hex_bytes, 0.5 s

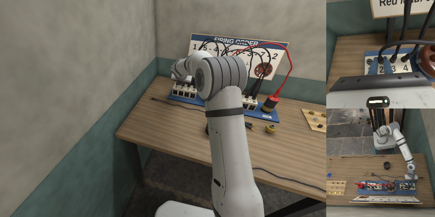R 126 495 775, 21 75 63, 95 0 -32, 15. Base. Camera 598, 0 68 73, 100 0 0

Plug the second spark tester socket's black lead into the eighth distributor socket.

7E480375E800800800D44800800800
